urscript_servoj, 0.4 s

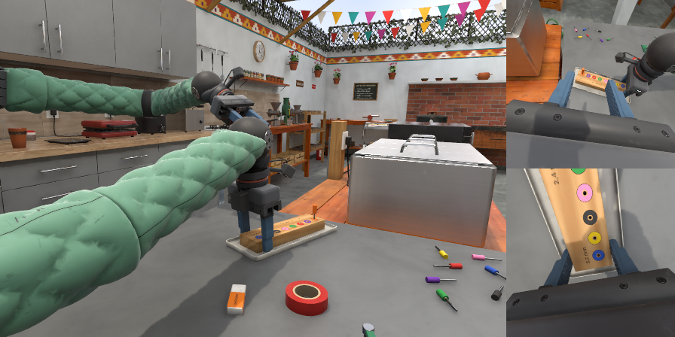R joints 58 46 -59 106 -112 96 23, 779 -241 69, 10 5 -99, 47 -88 0, 57. L joints 84 39 -82 112 -120 40 -152, 822 -48 290, 54 -69 -49, -81 -59 -6, 50. Torso joints 636. Camera 627 -853 335, 22 96 -18, 97 -22 2
servoj([1.0090, 0.8099, -1.0215, 1.8504, -1.9598, 1.6779, 0.4025]) # right
rq_move(122) # right
servoj([1.4715, 0.6872, -1.4237, 1.9517, -2.1022, 0.6980, -2.6503]) # left
rq_move(138) # left
set_torso([0.636])

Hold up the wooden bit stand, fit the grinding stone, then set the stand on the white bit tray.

servoj([1.0135, 0.8108, -1.0194, 1.8536, -1.9557, 1.6839, 0.4051]) # right
rq_move(101) # right
